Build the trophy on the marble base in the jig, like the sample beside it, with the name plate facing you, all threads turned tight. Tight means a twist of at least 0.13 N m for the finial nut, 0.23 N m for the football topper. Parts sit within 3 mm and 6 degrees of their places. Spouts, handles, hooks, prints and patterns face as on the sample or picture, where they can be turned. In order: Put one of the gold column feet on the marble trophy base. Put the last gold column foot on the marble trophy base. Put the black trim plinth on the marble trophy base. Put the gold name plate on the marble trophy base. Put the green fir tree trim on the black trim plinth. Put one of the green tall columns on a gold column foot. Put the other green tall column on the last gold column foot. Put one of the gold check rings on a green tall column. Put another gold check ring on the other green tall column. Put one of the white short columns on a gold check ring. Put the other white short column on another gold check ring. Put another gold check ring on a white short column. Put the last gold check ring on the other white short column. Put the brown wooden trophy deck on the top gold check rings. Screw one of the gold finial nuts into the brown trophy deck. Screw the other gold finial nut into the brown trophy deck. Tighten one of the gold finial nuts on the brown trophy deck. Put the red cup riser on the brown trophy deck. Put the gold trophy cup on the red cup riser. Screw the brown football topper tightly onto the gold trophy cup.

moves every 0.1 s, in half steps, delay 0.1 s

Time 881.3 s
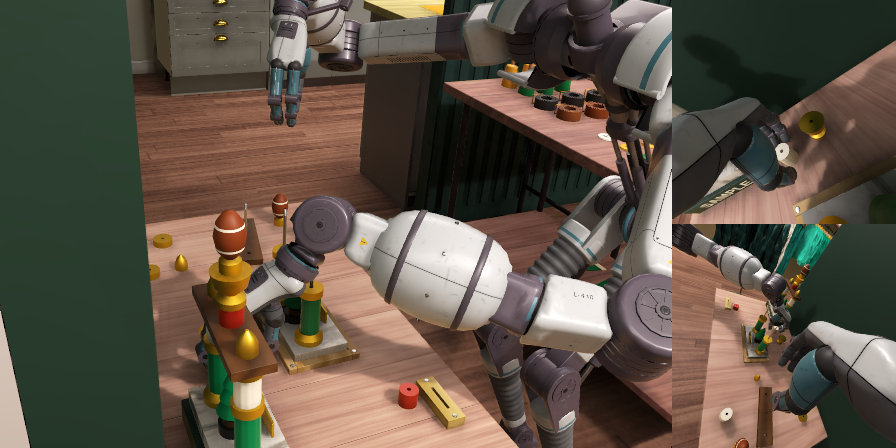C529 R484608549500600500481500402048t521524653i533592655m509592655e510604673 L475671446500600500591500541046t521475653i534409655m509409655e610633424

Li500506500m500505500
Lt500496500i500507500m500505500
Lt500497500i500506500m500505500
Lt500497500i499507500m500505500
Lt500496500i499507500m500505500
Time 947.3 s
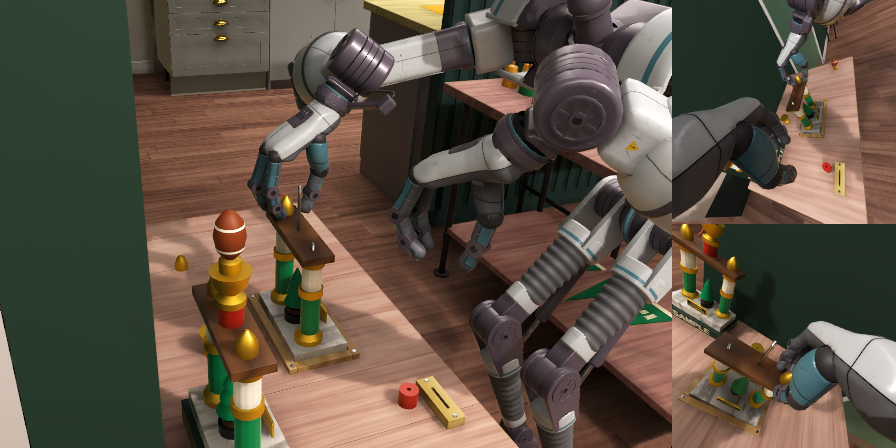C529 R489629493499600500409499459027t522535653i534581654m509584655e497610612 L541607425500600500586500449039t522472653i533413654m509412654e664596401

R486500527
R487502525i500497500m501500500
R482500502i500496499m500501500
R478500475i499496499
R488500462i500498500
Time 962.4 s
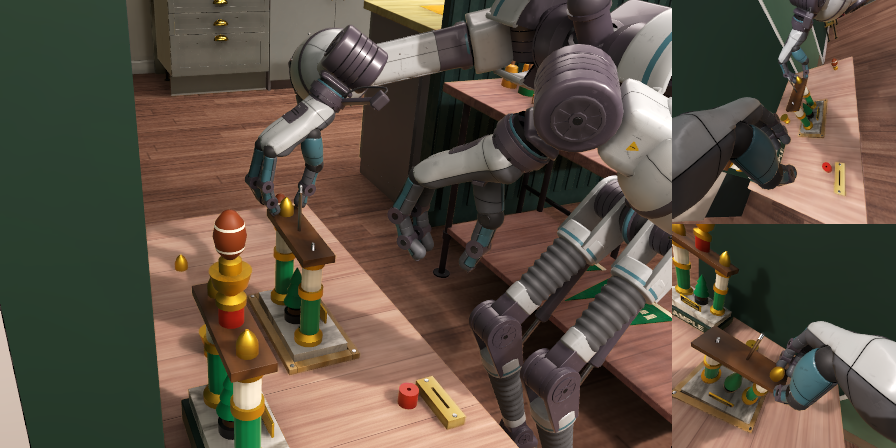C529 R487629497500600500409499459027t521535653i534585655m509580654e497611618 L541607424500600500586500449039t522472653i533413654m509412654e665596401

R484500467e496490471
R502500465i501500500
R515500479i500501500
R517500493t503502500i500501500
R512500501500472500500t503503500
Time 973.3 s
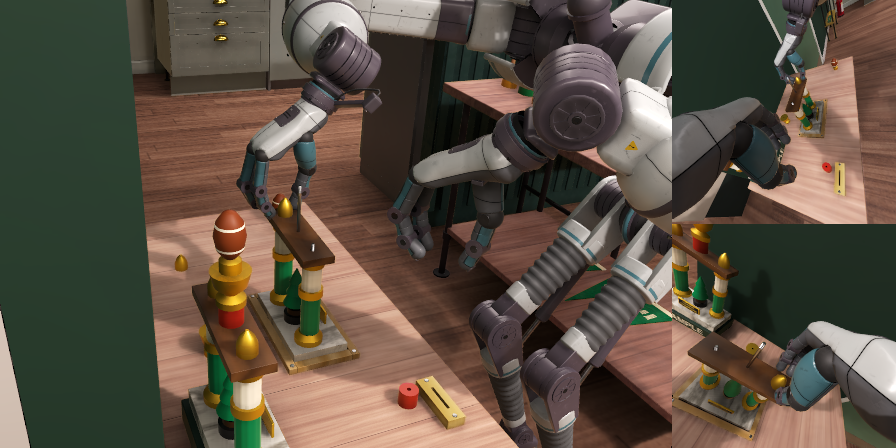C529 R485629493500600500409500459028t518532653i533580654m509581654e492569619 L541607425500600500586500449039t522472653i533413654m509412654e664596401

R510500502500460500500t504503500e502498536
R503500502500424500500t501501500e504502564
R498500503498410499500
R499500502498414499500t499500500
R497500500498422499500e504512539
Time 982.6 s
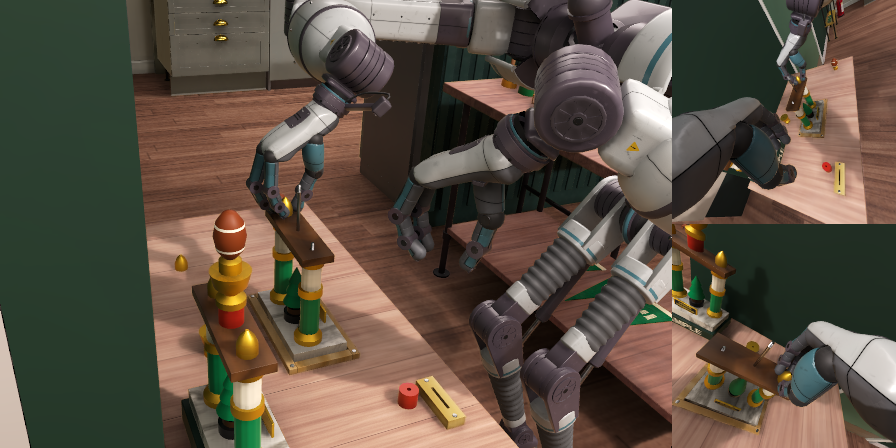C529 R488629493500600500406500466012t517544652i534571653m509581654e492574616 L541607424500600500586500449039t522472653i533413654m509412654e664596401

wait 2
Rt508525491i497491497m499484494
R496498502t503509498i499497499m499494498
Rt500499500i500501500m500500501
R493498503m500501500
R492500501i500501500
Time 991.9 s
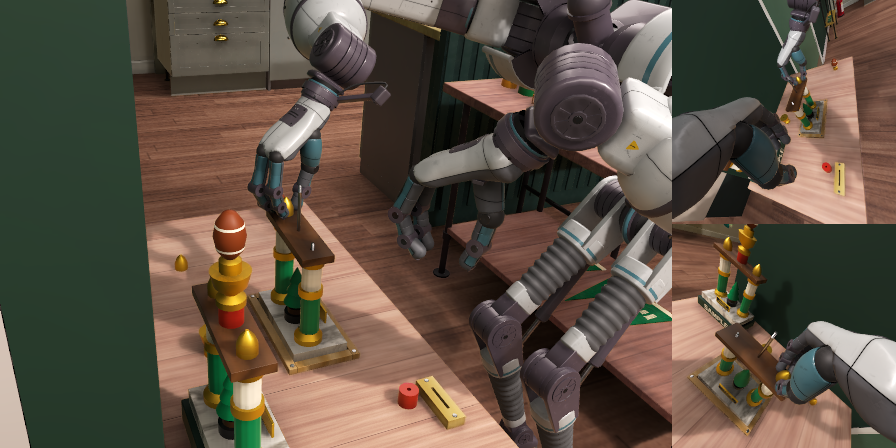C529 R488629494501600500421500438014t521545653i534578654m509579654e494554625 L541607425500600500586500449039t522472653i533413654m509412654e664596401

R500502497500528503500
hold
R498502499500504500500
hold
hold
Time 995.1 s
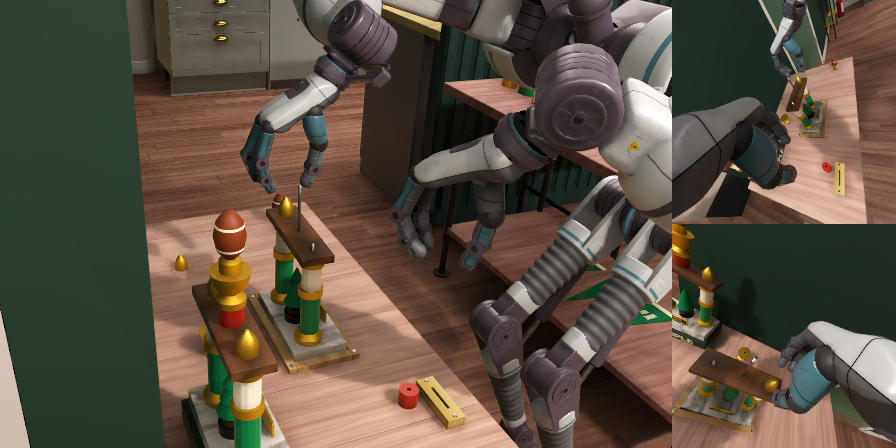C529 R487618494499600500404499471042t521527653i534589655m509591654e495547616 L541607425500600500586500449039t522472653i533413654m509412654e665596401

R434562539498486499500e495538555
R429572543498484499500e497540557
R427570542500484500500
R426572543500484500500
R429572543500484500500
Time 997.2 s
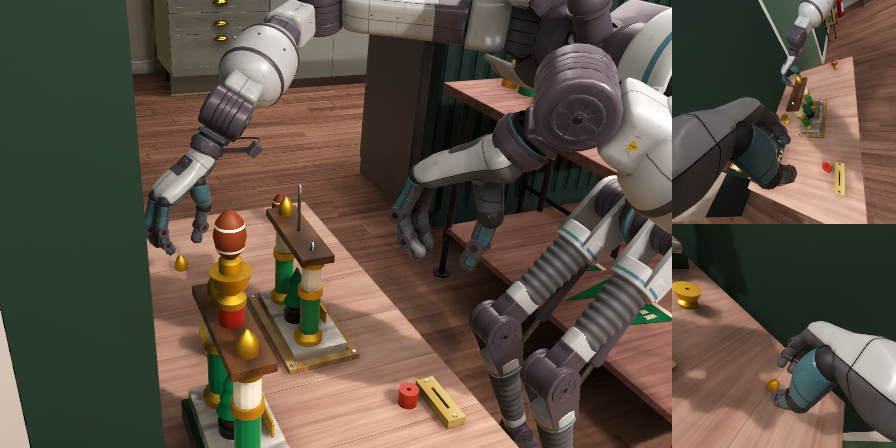C529 R436666524500600500422500437040t521528653i534588654m509588654e495575644 L541607425500600500586500449039t522472653i533413654m509412654e665596401

R502546501e499518494
R500544500e499516494
R501538498e499516492
R501526498
R500512500
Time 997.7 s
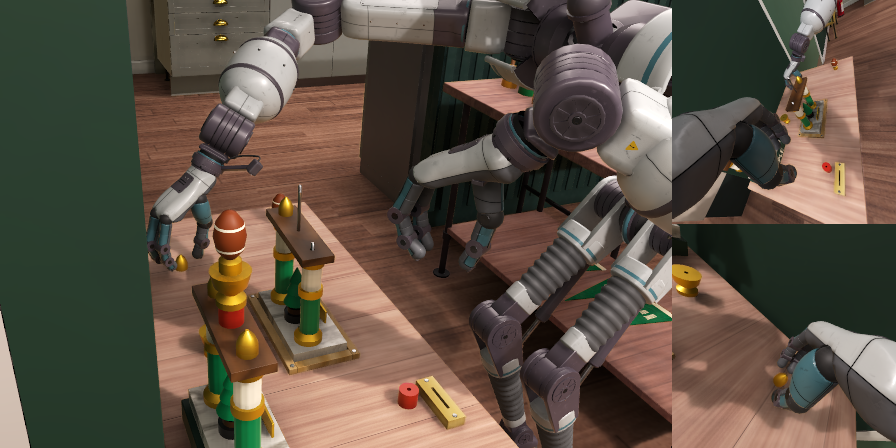C529 R437676524500600500422500437040t521528653i534588654m509588654e495579642 L541607425500600500586500449039t522472653i533413654m509412654e664596401

R500506500
hold
hold
R500502500
R500504500
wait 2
Rt500504500i500497500m500497500
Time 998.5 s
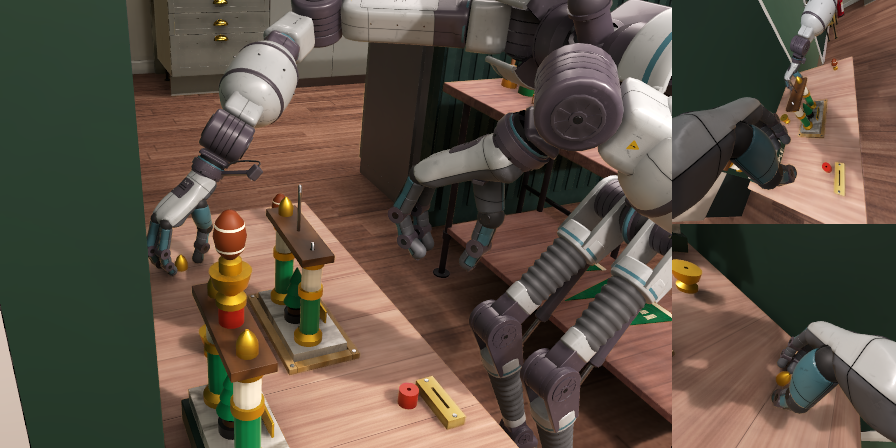C529 R437677524500600500422500437040t521528653i534588654m509588654e495580641 L541607425500600500586500449039t522472653i533413654m509412654e665596401

Rt500505500i500496500m500495500
Ri500496500m500495500
Rt500506500i500496500m500495500
Rt500506500i500496500m500495500
Rt500506499i500496500m500495500
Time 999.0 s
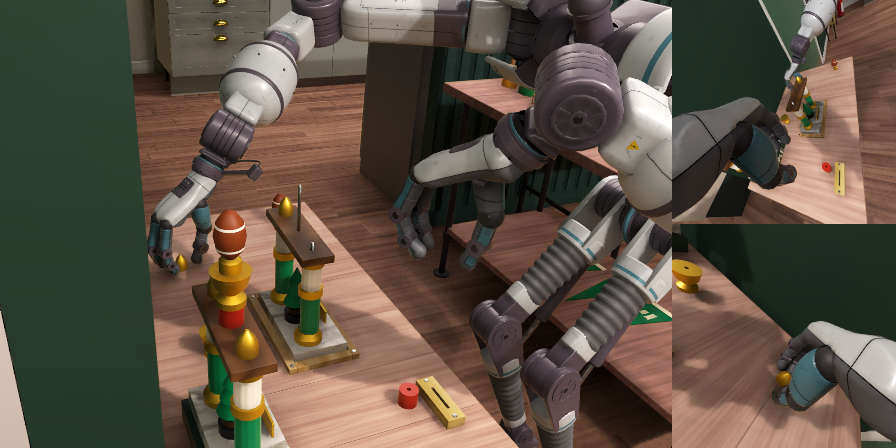C529 R437677524500600500422500437031t521531654i534583654m509582654e495580641 L541607425500600500586500449039t522472653i533413654m509412654e665596401

Rt500507499i500495500m500495500
Rt500506499i500495500m500495500
Ri500495500m500495500
Rt500499500i500495500m500499500
Ri500495500
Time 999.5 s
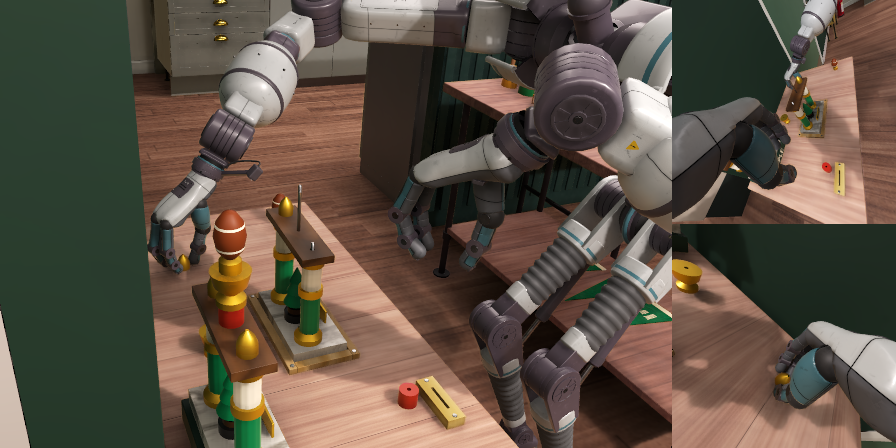C529 R437677524500600500422500437019t521536653i534576655m509575655e495580641 L541607425500600500586500449039t522472653i533413654m509412654e665596401

Ri500495500
Rt501506499i499499499m500496499
Rt501512497i499498498m500494498
Rt502517496i499496498m500493497
hold
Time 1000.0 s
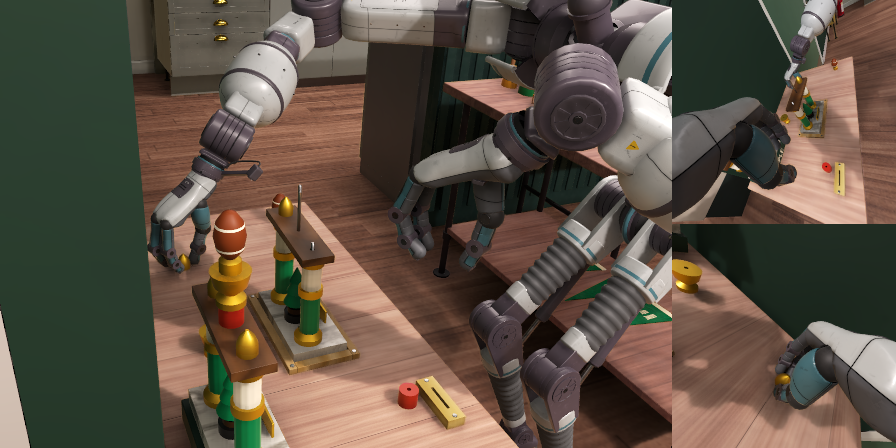C529 R437677524500600500422500437017t521537653i534573654m509574655e495580641 L541607425500600500586500449039t522472653i533413654m509412654e665596401

R500492500500498500500t501514496m499493497
R500468500500496500500i499494498
R502438497500494500500t501513497e502466511
R510418492500492500500e501454508
R525412478500490500500e503454507
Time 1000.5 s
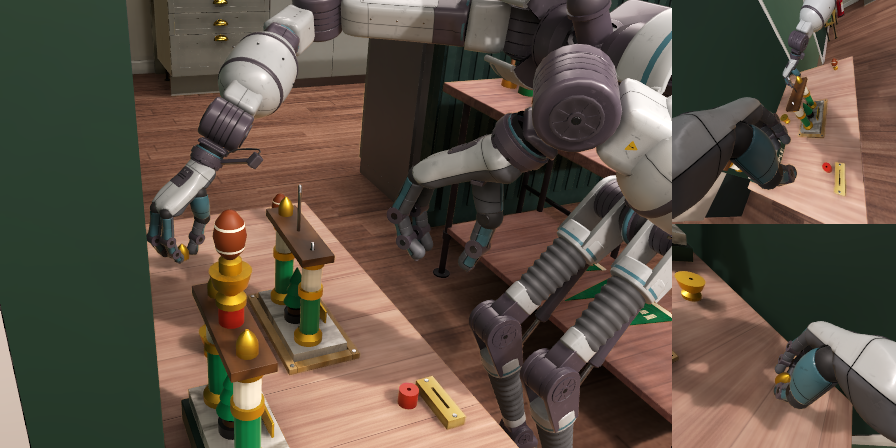C529 R437669523500600500424500435015t522538653i534573654m509575655e495577643 L541607425500600500586500449039t522472653i533413654m509412654e664596401

R543418459500490500500e501460496
R557426447500488500500e499462484
R563432442500488500500e497462476
R562428439500488500500e496464471
R565432438501488498500e497462466
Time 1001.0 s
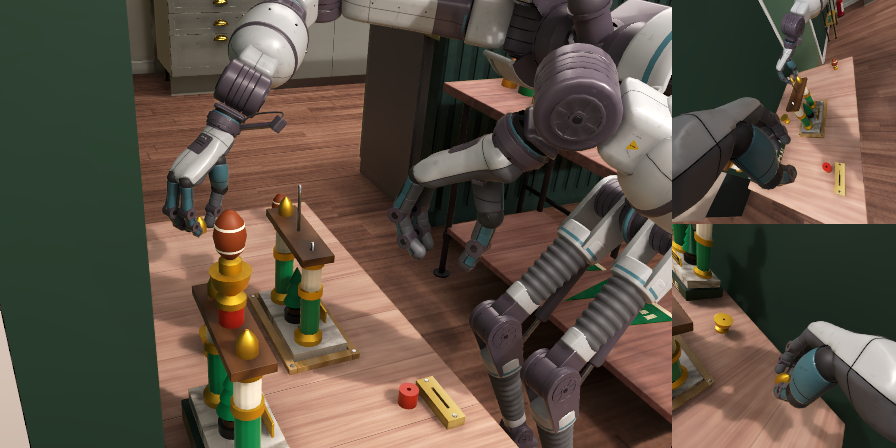C529 R449649512499600500431499428015t522538653i534573654m509575655e495567641 L541607425500600500586500449039t522472653i533413654m509412654e665595401

R563430442501488498500
R562424439498488499500
R565434443501488498500
R564430440500488500500e501458457
R561430440500490500500e502458455
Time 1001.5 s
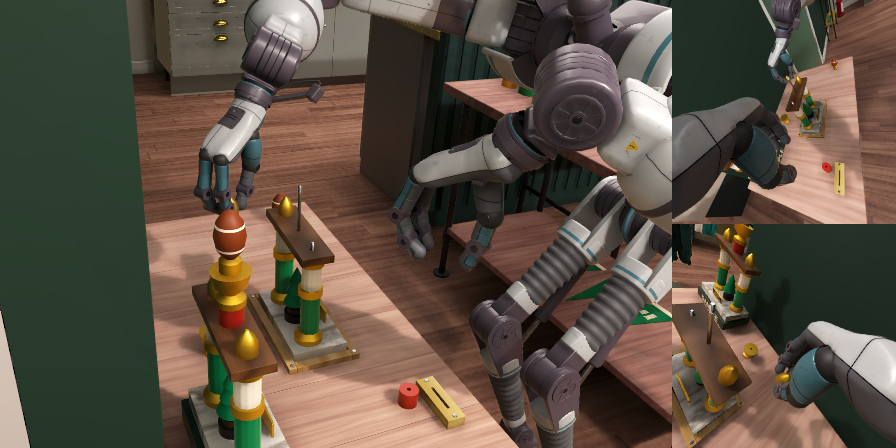C529 R466631497500600500439500421015t522539653i534573654m509575655e494558632 L541607425500600500586500449039t522472653i533413654m509412654e664596401

R564430440500488500500e503460453
R565432443501488498500e504462452
R563428442500488500500e507458451
R561430440498488499500e507464451
R561434440498488499500e508466450
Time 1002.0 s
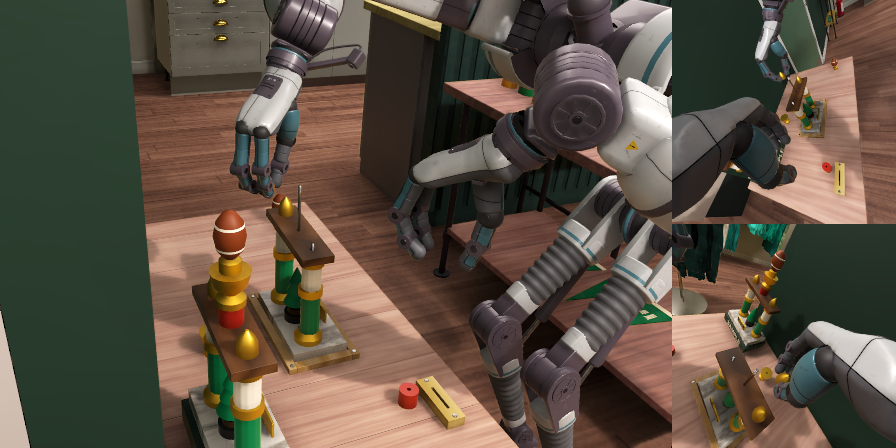C529 R482613481499600500448500415015t522539653i534573654m509575655e495547620 L541607425500600500586500449039t522472653i533413654m509412654e664596401

R557446447500488500500
R550466452500488500500
R541496463501490498500
R529524472498490499500
R518550481498488499500e495524479
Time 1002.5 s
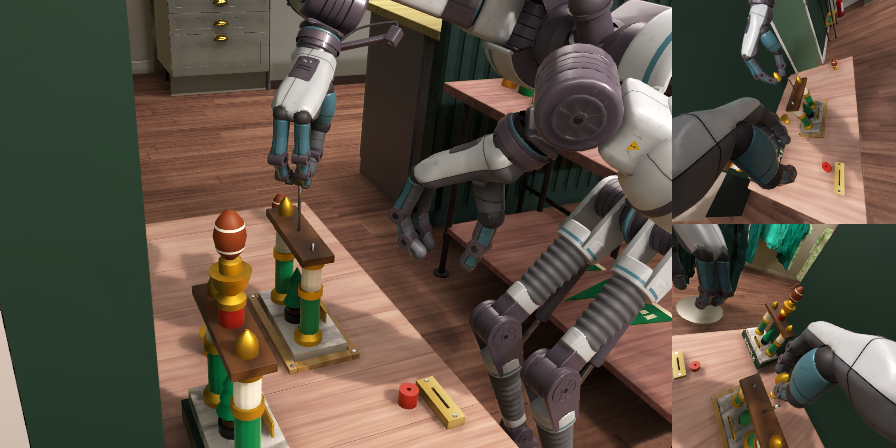C529 R495605469500600500456500410015t522539653i534573654m509575655e497542608 L541607425500600500586500449039t522472653i533413654m509412654e664596401

R510570490500488500500e492534487
R503572495500492500500t500513496e490540493
R503562500500494500500e492532497
R500540500498496499500
hold
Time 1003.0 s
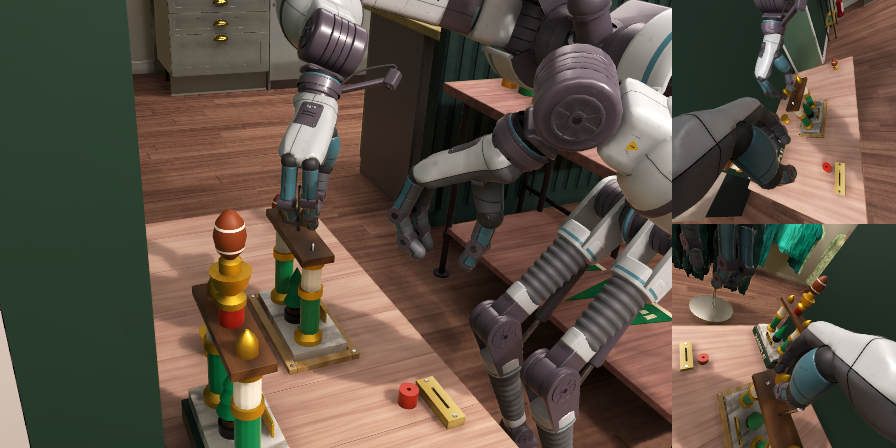C529 R497620467500600500464500407015t521539653i534573654m509575655e495550605 L541607425500600500586500449039t522472653i533413654m509412654e664596401

R500502500
hold
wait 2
R508512496
R514522490
R514526490
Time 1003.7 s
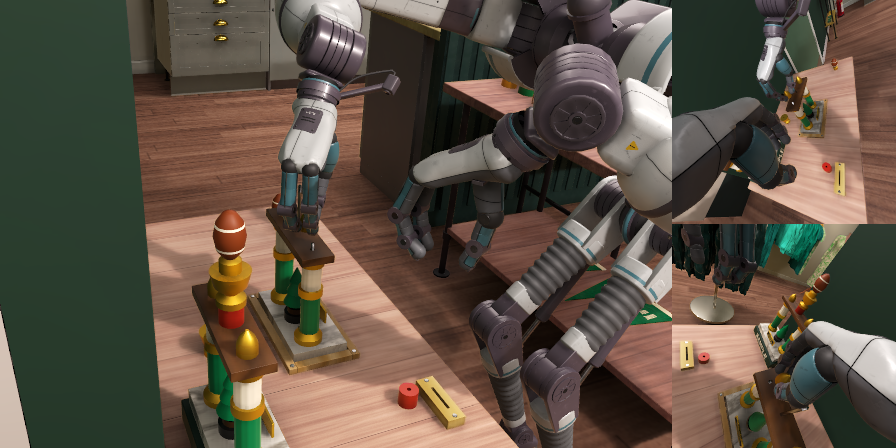C529 R497622467500600500464500407015t521539653i534573654m509575655e495551605 L541607425500600500586500449039t522472653i533413654m509412654e664596401

R507522493
R503520500
R499516502
R499510502
hold
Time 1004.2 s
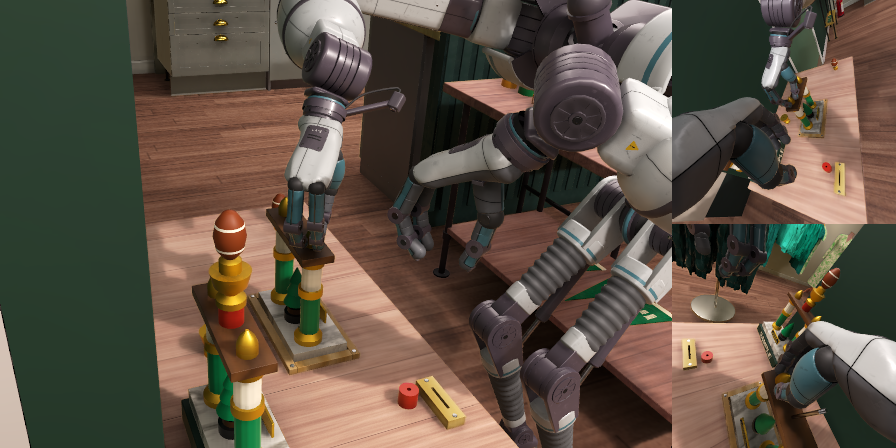C529 R499628465500600500464500407015t521539653i534573654m509575655e494554603 L541607425500600500586500449039t522472653i533413654m509412654e664596401

hold
hold
R500500500502532501500e495528489
R500500500502566501500e494564474
R500500500500588500500e497572452
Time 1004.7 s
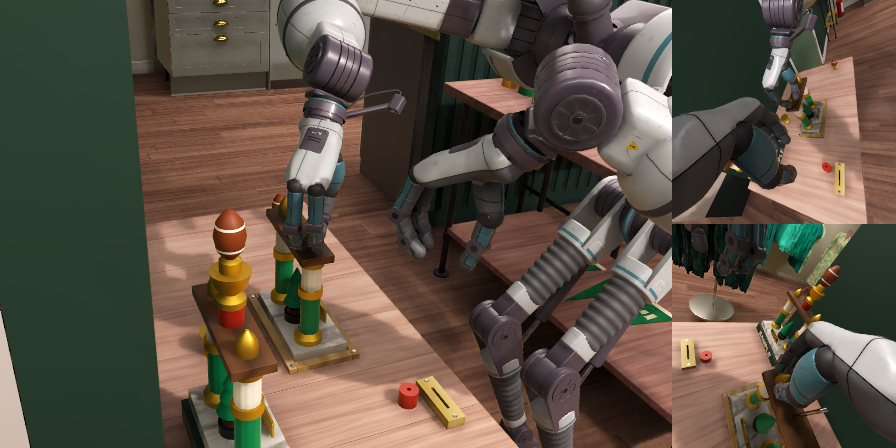C529 R499628465500600500457500409015t521539653i534573654m509575654e494557603 L541607425500600500586500449039t522472653i533413654m509412654e664596401

R500500500500598500500
R500500500500588503500
R500498500502552504500
hold
R499500502
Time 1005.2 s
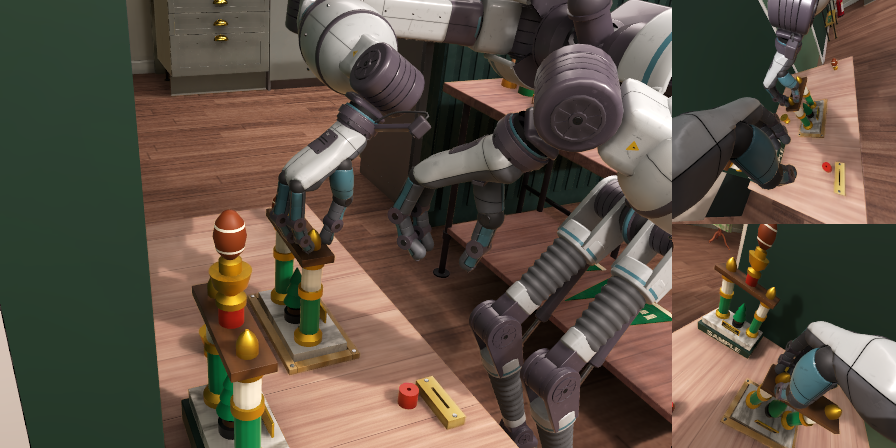C529 R499628465500600499409500458015t521539653i534573654m509575654e495566590 L541607424500600500586500449039t522472653i533413654m509412654e664596401

R499500502500500500500
hold
Rt500507498i499497499m500495498
R499498502t500501500i500499500m500499500
Rt500499500i500501500m500501500
hold
R500502500i500501500m500501500
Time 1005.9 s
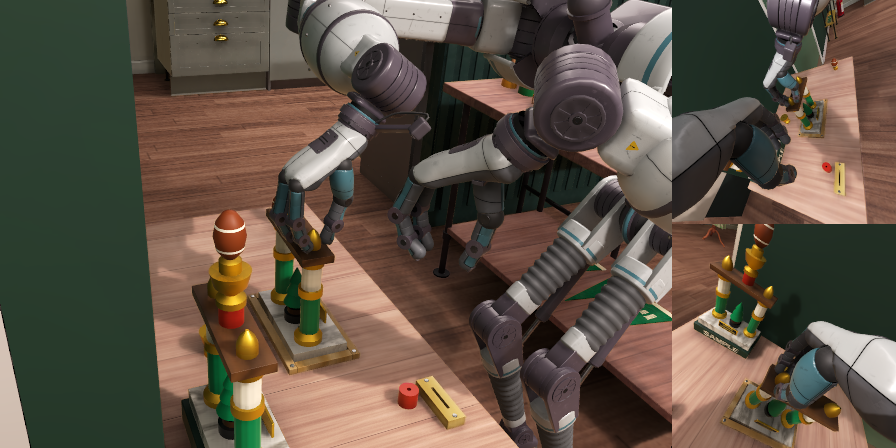C529 R499628465500600500409500459018t521537653i535575654m509576655e495566589 L541607425500600500586500449039t522472653i533413654m509412654e664596401

R500504500t500499500i500501500m500501500
R497504500t500497500i500503500m500503500
R490502498i500504500
R488502489i500502500e502494494
R495500479m500501500
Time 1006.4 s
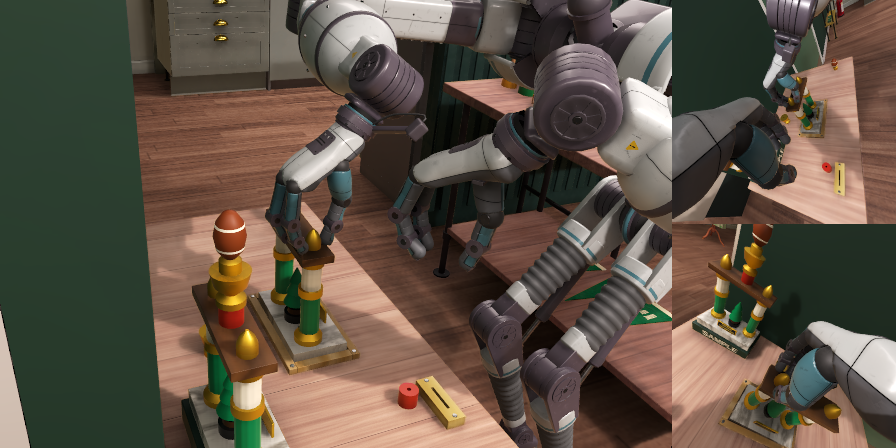C529 R498629465500600500409500459026t521532653i535578654m509579655e495566589 L541607425500600500586500449039t522472653i533413654m509412654e664596401

R511500474
R531500480t501504499
R536500494t500504499
R519500511t500502500i500502500m500502500
R498500523m500500499
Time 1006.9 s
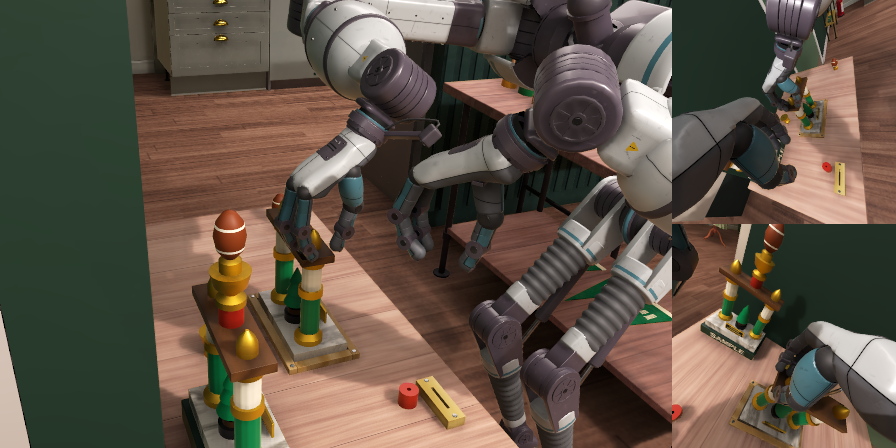C529 R503629461500600500409500459026t521534653i535578654m509582656e496566584 L541607424500600500586500449039t522472653i533413654m509412654e664596401

R491500530
R491500530m500497498e494492530
R488500528m500495498
R486500527i499500500
R488500528m500499500
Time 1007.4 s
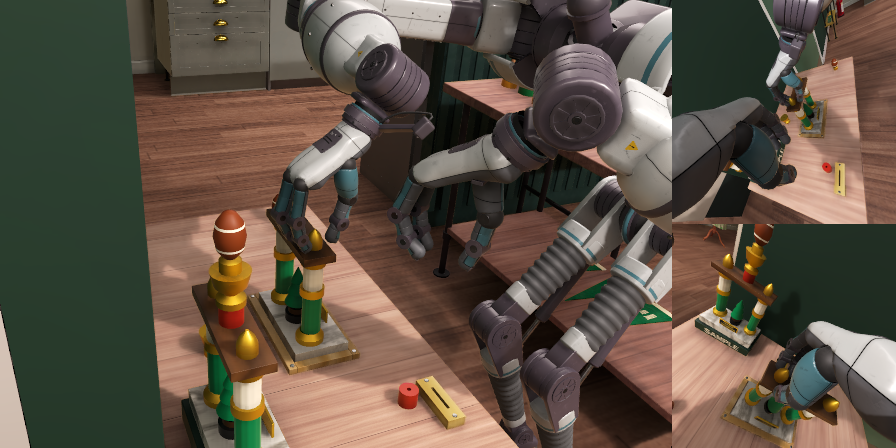C529 R500629468500600499409500459027t521535653i535584655m509581654e495565591 L541607425500600500586500449039t522472653i533413654m509412654e664596401

R486500520i498496499m500501501
R480500493i499495499
R479500471i499495499
R492500463i500499500
R507500466i500501500
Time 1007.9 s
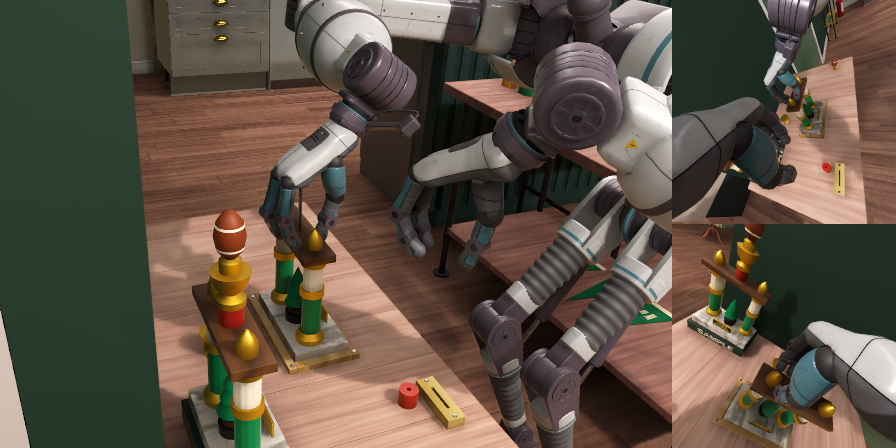C529 R496629467500600500409500459026t520534653i533579654m509581655e494566592 L541607425500600500586500449039t522472653i533413654m509412654e664596401

R512500469e509492467
R518500471t504504500
R531500480t504506499
R536502494t503507499
R520500509t501502500i500501500
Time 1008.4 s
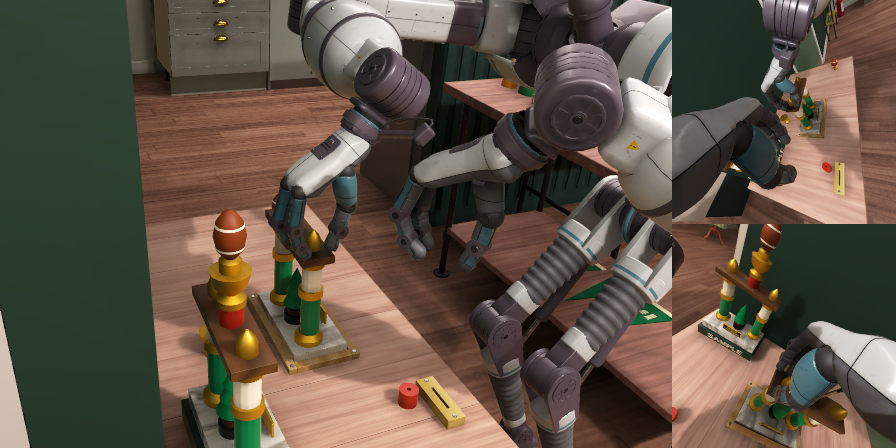C529 R502629461500600500409500459026t522535653i534580654m509581655e496565585 L541607425500600500586500449039t522472653i533413654m509412654e665596401

R498498523t499499500
R491500530m500496499
R490500532
R487500530m500495498e494494530
R486500527
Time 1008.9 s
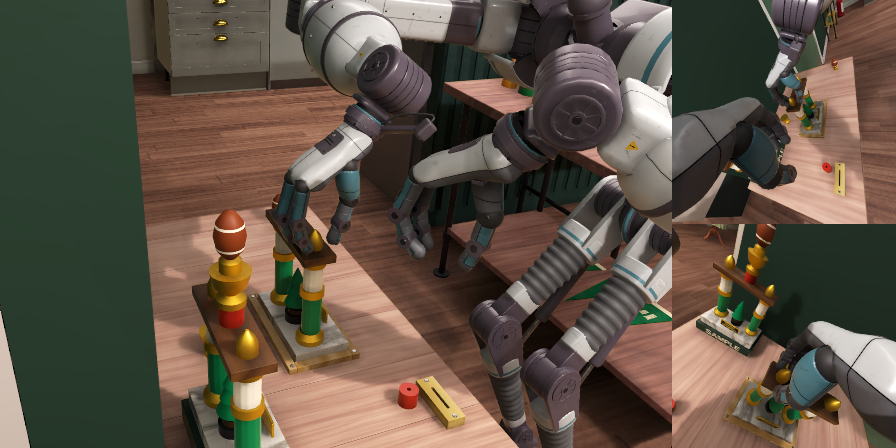C529 R501629467500600499409500459028t521535653i534584655m509582655e495566589 L541607425500600500586500449039t522472653i533413654m509412654e665596401

R488500528i500496500m499500500
R487500518
R480500493i499495499
R479500471i499496499m500501500
R492500463i500499500m501501500
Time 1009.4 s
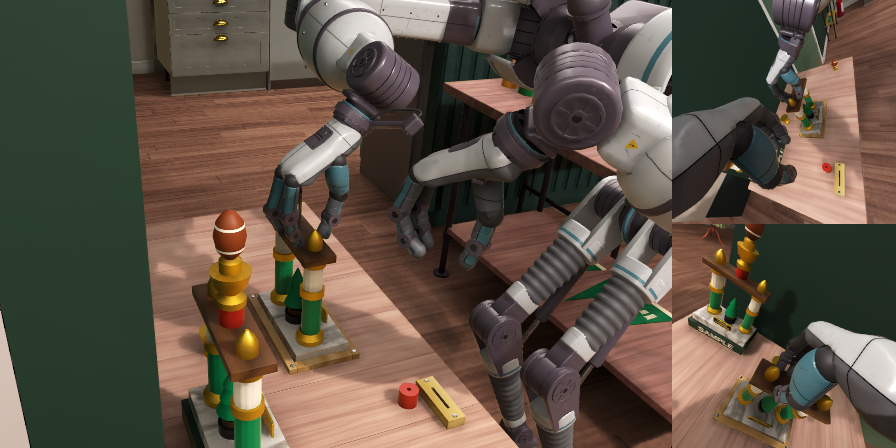C529 R497629469500600500409500459025t521535653i534580654m508581654e494566594 L541607425500600500586500449039t522472653i533413654m509412654e664596401

R509502467i500501500
R512500469i500502500e509492467
R518500471t504505500e509494467
R531498480t504506500e508494471
R536502494t503506499
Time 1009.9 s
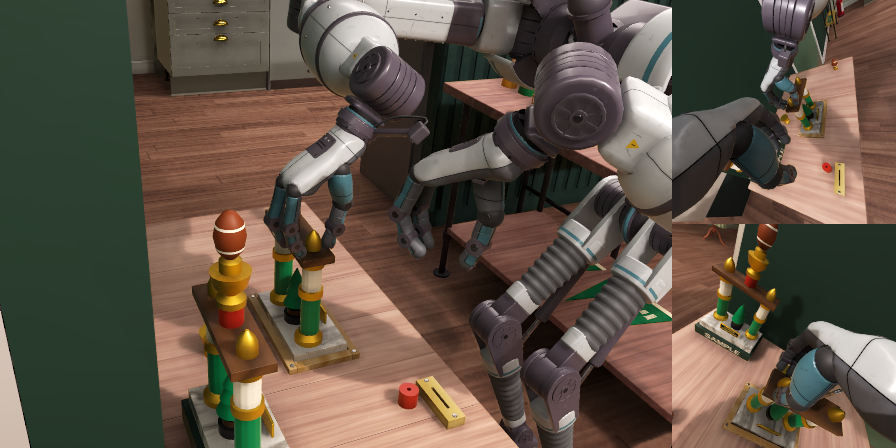C529 R499629462500600500409500459028t521533653i533581654m509582654e496565586 L541607425500600500586500449039t522472653i533413654m509412654e664596401

R518498510t501501500
R498500523t499499500
R491500530m499496499
R491500530t499499500
R488500528m499495499
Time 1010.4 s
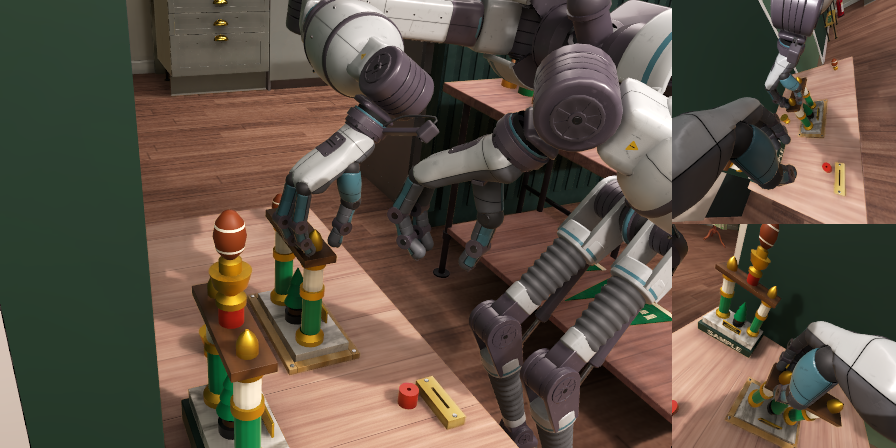C529 R502629465500600500409500459027t521535653i533581654m509584655e495565587 L541607425500600500586500449039t522472653i533413654m509412654e664596401

R486500527i500499500
R488500528m501500500e495494528
R486500520i499495499m500501500
R480498493m500501500
R479500471i500496499
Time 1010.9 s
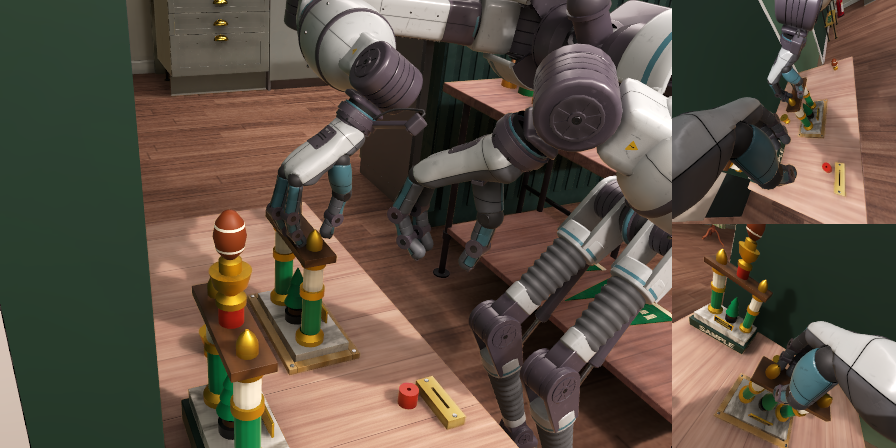C529 R498629471500600500409500459026t521535653i533581654m509581654e494565594 L541607425500600500586500449039t522472653i533413654m509412654e664596401

R492502463i501500500
R507502466
R512498469i500502501
R518500471t505504499e509496467
R532500479t505506499e508494471
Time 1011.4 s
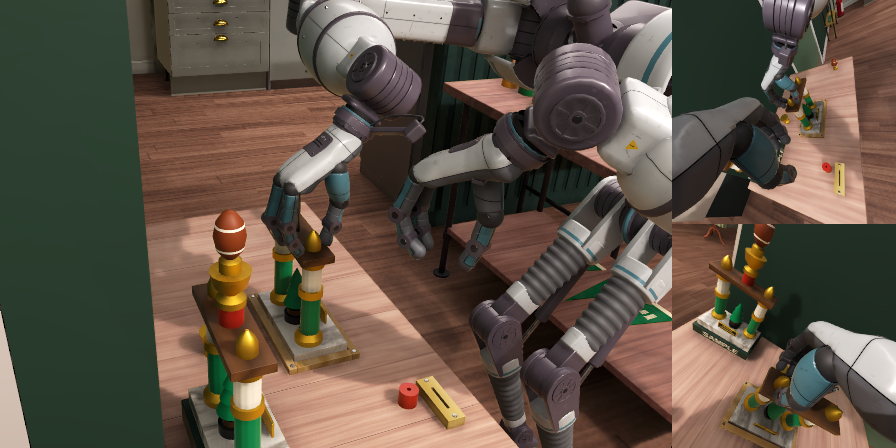C529 R498629463500600500409500459031t519530654i534581655m509581654e495566588 L541607425500600500586500449039t522472653i533413654m509412654e664596401

R536500494t503506499e505494482
R519500511t500502500e499496504
R497500522t499500501
R491500530t499499501
R493502531t499499500m500496499
